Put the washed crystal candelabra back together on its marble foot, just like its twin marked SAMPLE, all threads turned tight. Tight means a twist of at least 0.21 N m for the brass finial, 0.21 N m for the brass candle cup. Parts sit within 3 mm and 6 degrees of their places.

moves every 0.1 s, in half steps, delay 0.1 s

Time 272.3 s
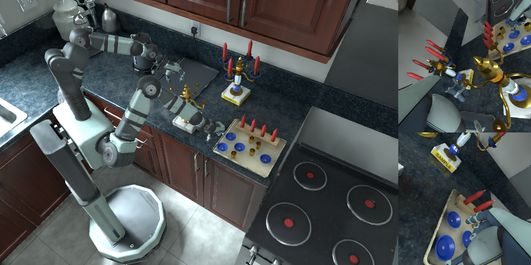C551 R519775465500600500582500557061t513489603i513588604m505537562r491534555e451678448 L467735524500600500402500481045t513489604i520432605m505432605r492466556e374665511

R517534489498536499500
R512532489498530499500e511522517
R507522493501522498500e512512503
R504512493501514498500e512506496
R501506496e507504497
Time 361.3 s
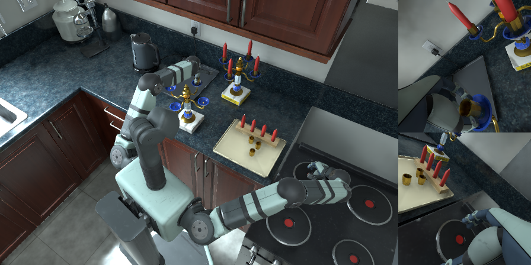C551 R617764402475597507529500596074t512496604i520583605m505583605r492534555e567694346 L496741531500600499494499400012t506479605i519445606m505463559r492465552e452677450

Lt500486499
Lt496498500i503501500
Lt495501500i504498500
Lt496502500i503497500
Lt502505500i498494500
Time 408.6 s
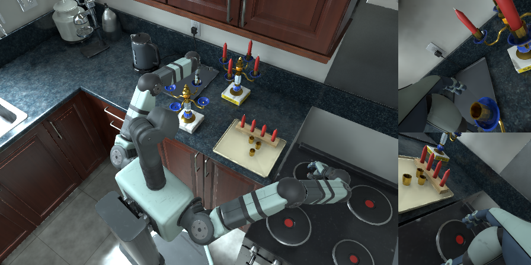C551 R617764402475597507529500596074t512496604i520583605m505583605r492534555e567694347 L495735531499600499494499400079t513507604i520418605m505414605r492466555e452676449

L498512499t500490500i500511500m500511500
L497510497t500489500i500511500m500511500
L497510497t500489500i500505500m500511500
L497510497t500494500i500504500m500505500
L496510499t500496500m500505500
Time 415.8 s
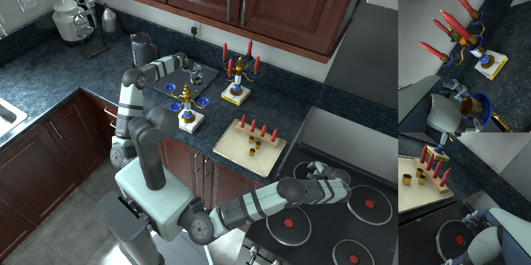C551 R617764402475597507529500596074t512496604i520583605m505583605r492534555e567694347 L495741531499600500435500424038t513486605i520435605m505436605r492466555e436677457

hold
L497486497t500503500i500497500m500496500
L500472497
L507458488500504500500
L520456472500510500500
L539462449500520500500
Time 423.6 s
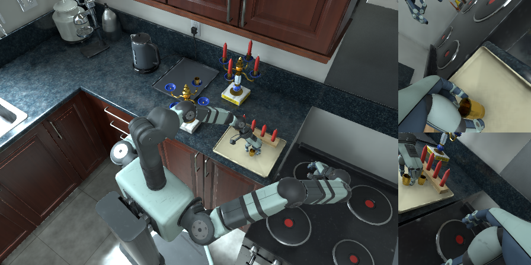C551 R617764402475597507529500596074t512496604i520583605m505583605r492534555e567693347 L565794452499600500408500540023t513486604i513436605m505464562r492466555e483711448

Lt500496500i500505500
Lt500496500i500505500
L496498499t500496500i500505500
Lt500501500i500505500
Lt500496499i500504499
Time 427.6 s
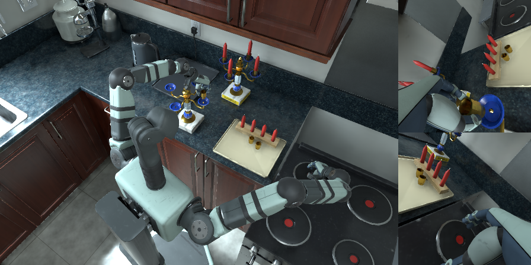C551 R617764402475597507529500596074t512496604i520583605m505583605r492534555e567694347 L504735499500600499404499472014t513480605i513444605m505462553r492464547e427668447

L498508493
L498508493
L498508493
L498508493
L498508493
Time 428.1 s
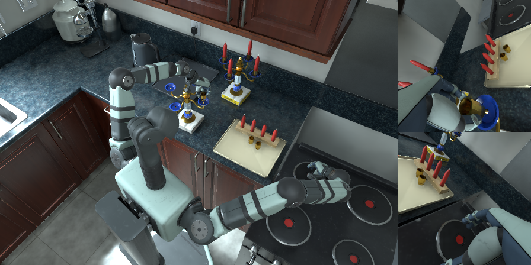C551 R617764402475597507529500596074t512496604i520583605m505583605r492534555e567694347 L504737497500600499404499472014t513480605i513444605m505462553r492464547e427668447

L498508496
L498508496
L497508497
L497508497
L497508500
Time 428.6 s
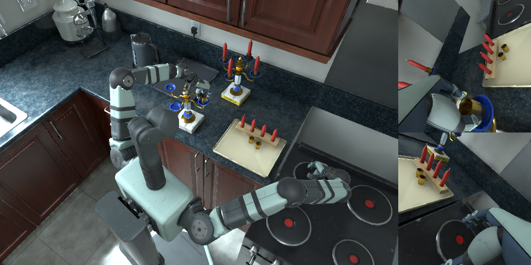C551 R617764402475597507529500596074t512496604i520583605m505583605r492534555e567694347 L504740496500600499404499472014t513480605i513444605m505462553r492464547e427668448

L497508500
L497508497
L497508497
L498498499
hold
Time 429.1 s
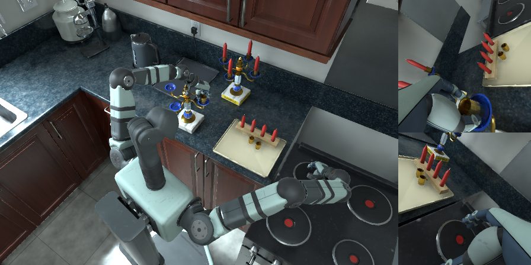C551 R617763402475597507529500596074t512496604i520583605m505583605r492534555e567694347 L504741497500600499404500472014t512480605i512444605m505462553r492464547e428669448

hold
hold
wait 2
L497496497
L497494497
hold
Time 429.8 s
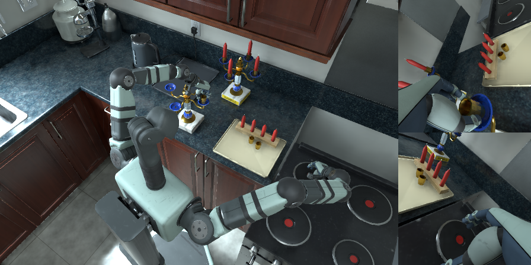C551 R617764402475597507529500596074t512496604i520583605m505583605r492534555e567694347 L504741497500600499404499472014t512480605i513444606m505462553r492464547e428668448

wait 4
Lt501496499i501504499m500500501r500500501
Lt500504500i500496500m500500502r500500502
Lt500505500i500495500r500501502
Lm500500502r500501502
Lt501502500i499498500m500500502
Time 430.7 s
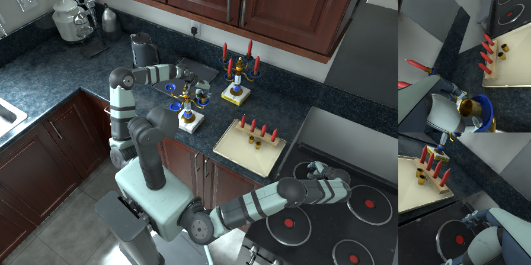C551 R617763402475597507529500596074t512496604i520583605m505583605r492534555e567693347 L504740496500600499404500472020t512483605i513440606m505463555r492465549e427668448

Lt502501500r500500501
Lt502499500i500501500m500500502r500500501
Lt501495500i501505500r500500501
Lt500489499i501511499r500500501
Lt500487498i502513498r500500501
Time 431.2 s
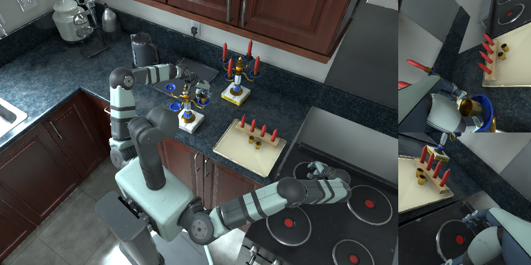C551 R617764402475597507529500596074t512496604i520583605m505583605r492534555e567694347 L504740497500600499404499472017t514482605i513442606m505463558r492465551e427668448

Lt497489498i501511498m500500501
Li502511497
Lt497489498i503511497
Lt496488498i504511497r500500501
Lt495487498i504512497
Lt495486498i504512497
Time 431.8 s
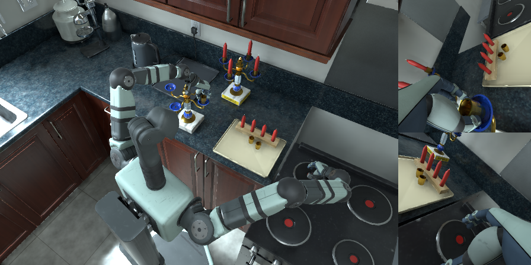C551 R617764402475597507529500596074t512496604i520583605m505583605r492534555e567694347 L504740496500600499404499472014t510480605i515444606m505463558r492465552e427668448

Lt497485498i504513497
Lt498485498i502514497
hold
Lt496497500i503502500
Lt496500500i504499500
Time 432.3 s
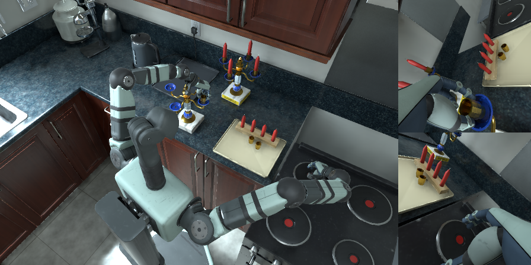C551 R617763402475597507529500596074t512496604i520583605m505583605r492534555e567694347 L504740496500600499404499472007t500475605i525449606m505463558r492465553e427668448

Lt496502500i503498500
Lt501504500i499495500
Lt508507500i492492500
Lt515508500i486492500
Lt515506500i486495500
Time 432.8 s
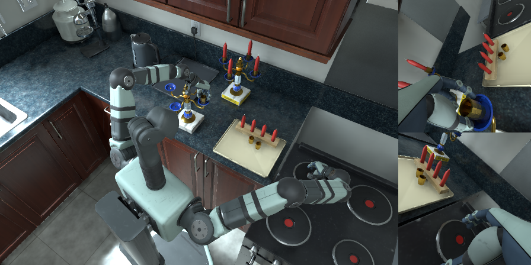C551 R617764402475597507529500596074t512496604i520583605m505583605r492534555e567694347 L504740497500600499404499472013t499479605i525444606m505463558r492465553e427668448

Lt510500499i492501499
Lt505493499i498508499
Lt501488498i501513498
Lt498489498i502512498
Lt497490498
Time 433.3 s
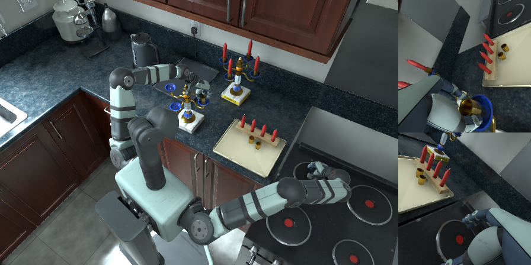C551 R617764402475597507529500596074t512496604i520583605m505583605r492534555e567694347 L504740497500600499404499472014t514480604i513443606m505463558r492465553e427668448

Li502511497
Lt496489498i503511497
Lt496488498i504512497
Lt496487498i505512497
Lt496486499i504513497
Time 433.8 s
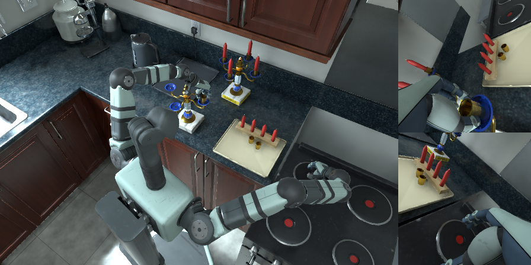C551 R617764402475597507529500596074t512496604i520583605m505583605r492534555e567694347 L504740496500600499404499472013t509480605i516444606m505463558r492465553e427668448

Lt497485499i502513497
Lt499485499i500513497
Lt496496500i503503500
Lt496499499i504500499
Lt496501499i504498500
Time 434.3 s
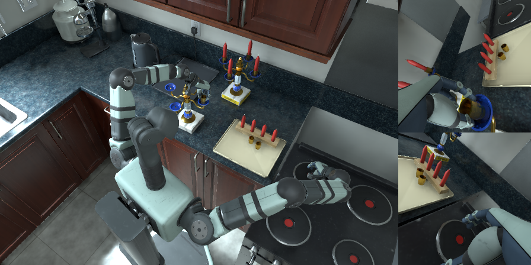C551 R617763402475597507529500596074t512496604i520583605m505583605r492534555e567694347 L504740496500600499404499472006t499475605i526449606m505463558r492465553e427668448

Lt499503500i501496500
Lt505507500i495493500
Lt513508500i488492500
Lt516507500i485494500
Lt512502500i489499500
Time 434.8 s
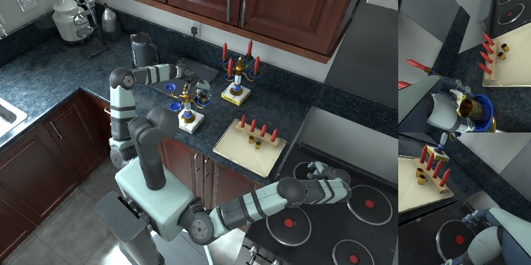C551 R617764402475597507529500596074t512496604i520583605m505583605r492534555e567694347 L504740497500600499404499472015t502480605i523442606m505463558r492465553e427668448

Lt506496499i495505499
Lt502489498i500511498
Lt501487498i502513498
Lt498489498
Lt497490498i502511497
Lt496489498i503511497
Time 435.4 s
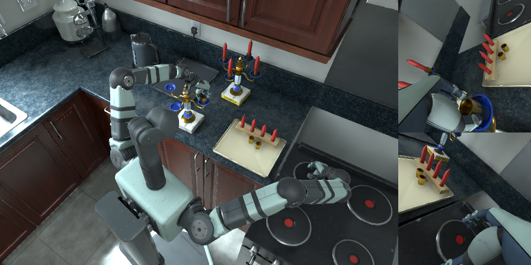C551 R617764402475597507529500596074t512496604i520583605m505583605r492534555e567694347 L504740497500600499404499472014t513480605i513443606m505463558r492465553e427668448

Lt496488498i504512497
Lt495487498i504512497
Lt496486498i504513497
Lt497485498i503513497
Li501513497
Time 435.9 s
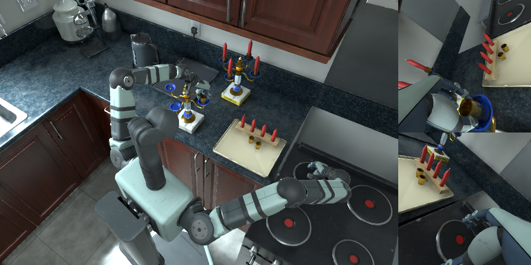C551 R617764402475597507529500596074t512496604i520583605m505583605r492534555e567694347 L504740496500600499404499472011t505478605i520445606m505463558r492465553e427668448

Lt501486499i499513497
Lt496498500i503501500
Lt495501500i504498500
Lt497502500
Lt502505500i498494500
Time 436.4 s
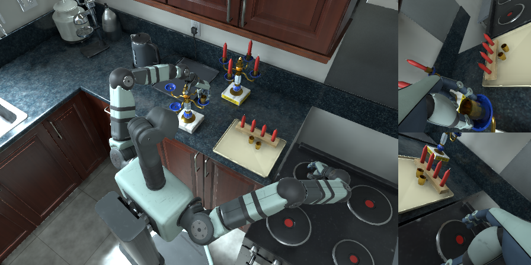C551 R617763402475597507529500596074t512496604i520583605m505583605r492534555e567694347 L504740496500600499404499472007t497475605i527449606m505463558r492465553e427668448

Lt510508500i491492500
Lt515508500i485493500
Lt514504500i487497500
Lt509498499i493503499
Lt504491498i499509498
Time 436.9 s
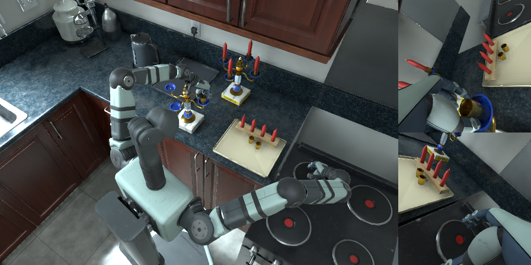C551 R617764402475597507529500596074t512496604i520583605m505583605r492534555e567694347 L504740496500600499404499472019t510483605i515440606m505463558r492465553e427668448

Lt501488498i501512498
Lt498489498i501512498
hold
Lt497489498i503511497
Lt496488498i504511497
Lt496487498i505512497
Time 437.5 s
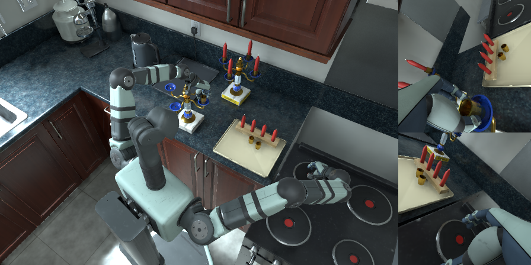C551 R617764402475597507529500596074t512496604i520583605m505583605r492534555e567694347 L504740496500600499404499472014t511480605i514444606m505463558r492465553e427668448

Lt496486498i505512497
Lt497485498i504513497
Lt498485499i502513497
Li499513497
Lt496497500i503503500
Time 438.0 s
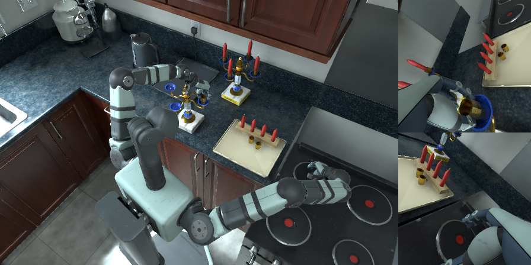C551 R617763402475597507529500596074t512496604i520583605m505583605r492534555e567694347 L504740496500600499404499472008t501476605i524448606m505463558r492465553e427668448

Lt495499499i504499500
Lt495500499i503498500
Lt499503499i500496499
Lt506507500i493493500
Lt514508500i487492500
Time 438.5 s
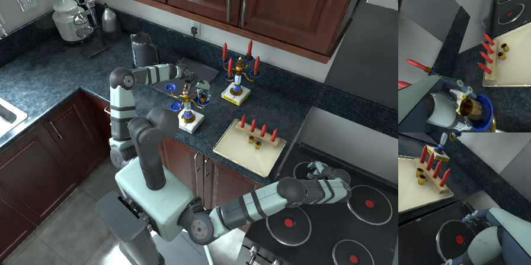C551 R617764402475597507529500596074t512496604i520583605m505583605r492534555e567694347 L504740497500600499404499472009t496477604i527446605m505463558r492465553e427668448

Lt516507500i486494500
Lt511501500i491500500
Lt505494499i496506499
Lt502488498i500512498
Lt501488498i501512498
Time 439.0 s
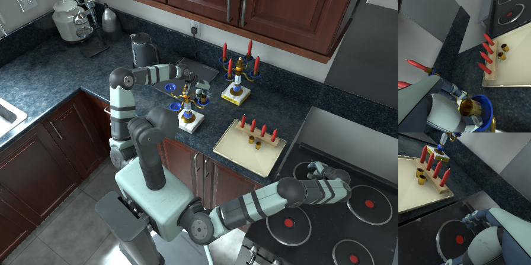C551 R617763402475597507529500596074t512496604i520583605m505583605r492534555e567694347 L504740497500600499404499472015t513481604i512443606m505463558r492465553e427668448

Lt498490498i502511498
Lt497490498
Lt496489498i503511497
Lt496488498i505511497
Lt495487498i505512497
Lt496486498i505513497
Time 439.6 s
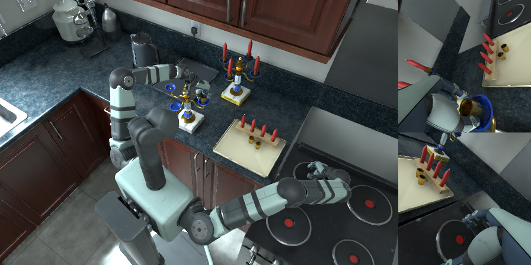C551 R617764402475597507529500596074t512496604i520583605m505583605r492534555e567694347 L504740496500600499404499472013t508479605i517445606m505463558r492465553e427668448

Lt498485499i503513497
Lt499485499i501513497
Li498512497
Lt496499500i503501500
Lt495502499i503498500
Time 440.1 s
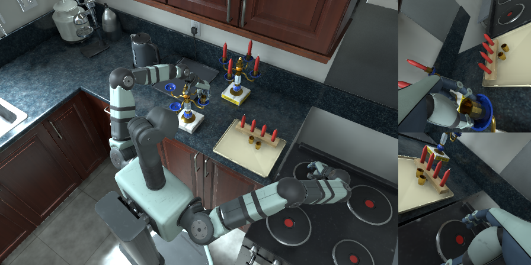C551 R617763402475597507529500596074t512496604i520583605m505583605r492534555e567694347 L504740496500600499404499472005t499474605i526449606m505463558r492465553e427668448

Lt497503500i502497500
Lt504505500i497494500
Lt512508500i490492500
Lt516507500i485493500
Lt513504499i488497499
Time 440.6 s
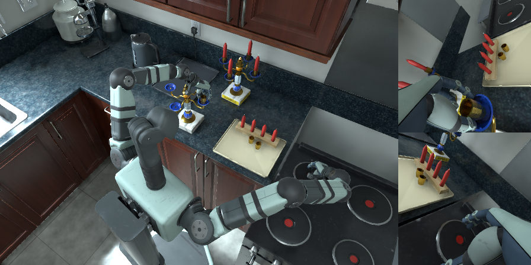C551 R617764402475597507529500596074t512496604i520583605m505583605r492534555e567694347 L504740497500600499404499472018t507482605i518440606m505463558r492465553e427668448

Lt507497499i494504499
Lt503490498i500510498
Lt501487498i502513498
Lt498490498
Lt497490498
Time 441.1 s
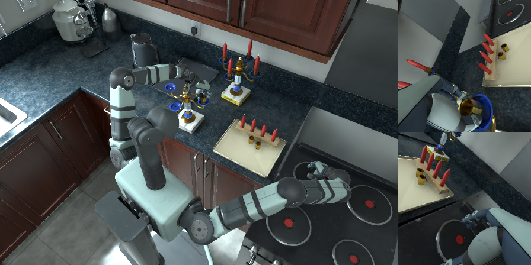C551 R617764402475597507529500596074t512496604i520583605m505583605r492534555e567694347 L504740497500600499404499472014t514480604i513444605m505463558r492465553e427668448

Lt496489498i502511497
Lt496489498i504511497
Lt496488498i505512497
Lt496486498i505512497
Lt497485499i503513497
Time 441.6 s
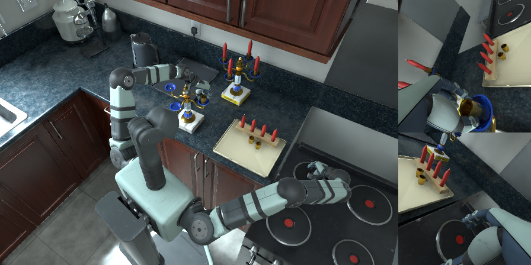C551 R617764402475597507529500596074t512496604i520583605m505583605r492534555e567694347 L504740496500600499404499472012t507479604i519445606m505463558r492465553e427668448

Lt498485499i501513497
Li499513497
Lt496498500i503502500
Lt496501500i504499500
Lt496502500i503497500
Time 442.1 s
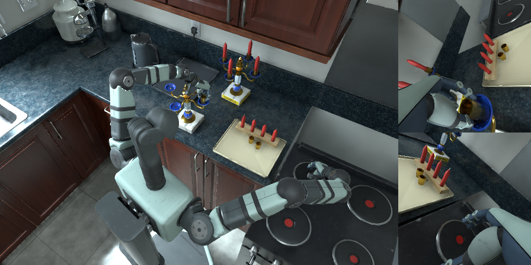C551 R617764402475597507529500596074t512496604i520583605m505583605r492534555e567694347 L504740496500600499404499472006t498475605i526449606m505463558r492465553e427668448

Lt501504500i499495500
Lt508507500i492492500
Lt515508500i486492500
Lt515506500i486495500
Lt510500499i492501499
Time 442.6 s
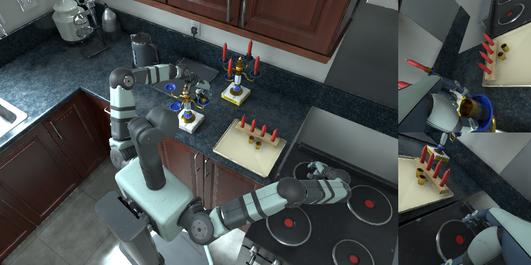C551 R617764402475597507529500596074t512496604i520583605m505583605r492534555e567694347 L504740496500600499404499472018t507482605i518440606m505463558r492465553e427668448

Lt504493499i497508499
Lt501488498i501513498
Lt498489498i502512498
hold
Lt497489498
Lt496488498i503511497
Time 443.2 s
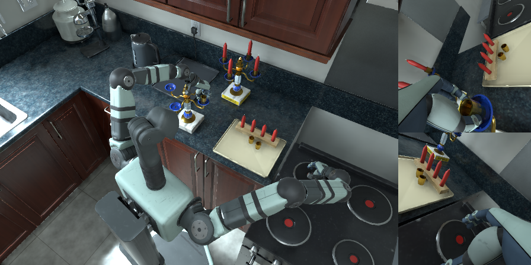C551 R617764402475597507529500596074t512496604i520583605m505583605r492534555e567694347 L504740496500600499404499472014t513480604i513443606m505463558r492465553e427668448

Lt495488498i504512497
Lt495487498i505513497
Lt496486498i504513497
Lt498485499i503514497
Lt500485499
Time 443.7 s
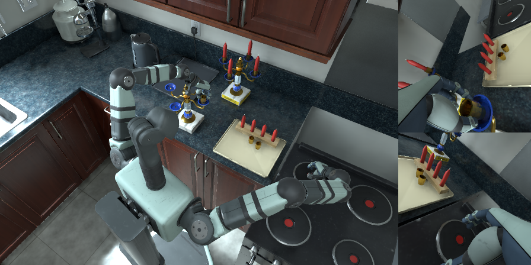C551 R617764402475597507529500596074t512496604i520583605m505583605r492534555e567694347 L504740496500600499404499472011t504478605i520446606m505463558r492465553e427668448

Lt496496500i503503500
Lt496499499i504500499
Lt495501499i503498500
Lt498503500i501497500
Lt505507500i495494500
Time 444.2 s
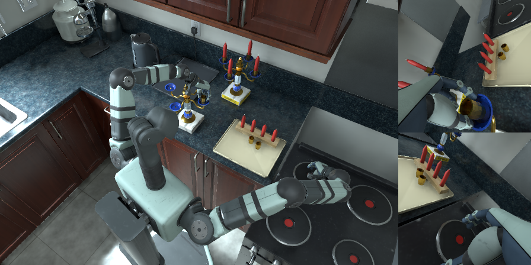C551 R617764402475597507529500596074t512496604i520583605m505583605r492534555e567694347 L504740497500600499404499472007t496475604i528448606m505463558r492465553e427668448

Lt513508500i488492500
Lt516506500i485494500
Lt512502500i489498500
Lt506496499i495505499
Lt502490498i500511498
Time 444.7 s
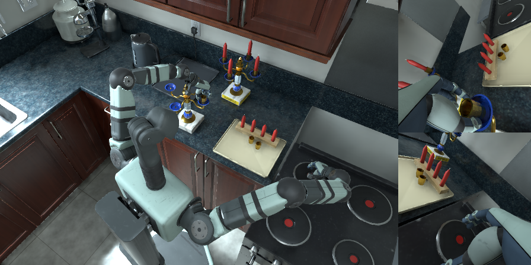C551 R617763402475597507529500596074t512496604i520583605m505583605r492534555e567694347 L504740496500600499404499472019t511483605i513439606m505463558r492465553e427668448

Lt501487498i502513498
Lt498489498
Li502511497
Lt497489498i503511497
Lt496488498i504512497
Lt495487498i505512497
